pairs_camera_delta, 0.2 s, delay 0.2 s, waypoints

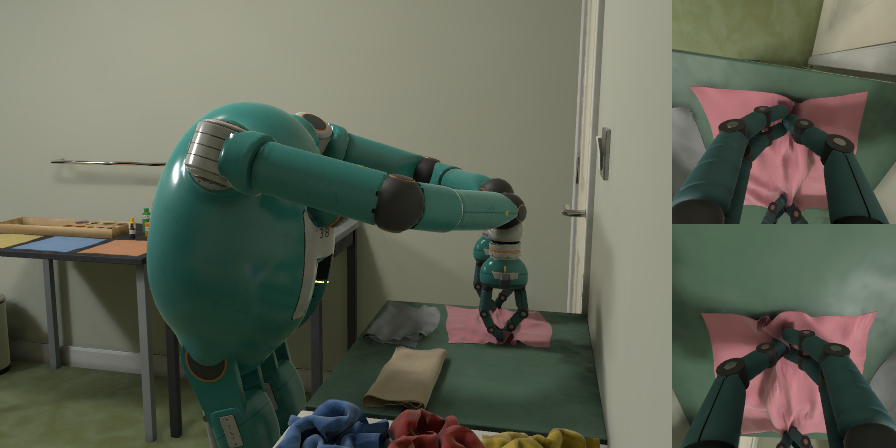R 323 207 1446, 0 99 17, -99 -2 14, 0, tips 0 -6 146, 12 6 147, -12 5 147. L 344 169 1620, 2 98 17, 98 2 -19, 0, tips 0 8 146, 12 -4 146, -12 -3 147. Base. Camera 1299, -1 -98 -17

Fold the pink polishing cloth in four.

R: position x=+0 y=-15 z=-6 rotation rx=+0.1 ry=-0.6 rz=-0.2 thumb thumb_x=+0 thumb_y=+15 thumb_z=-8 index index_x=+0 index_y=-12 index_z=-6 middle middle_x=+0 middle_y=-11 middle_z=-6 | L: position x=+3 y=-17 z=-6 rotation rx=+0.0 ry=+0.0 rz=+0.1 thumb thumb_x=+0 thumb_y=-14 thumb_z=-7 index index_x=+0 index_y=+10 index_z=-4 middle middle_x=+0 middle_y=+11 middle_z=-5 | base forward=+0 left=+0 turn_left=+0.0
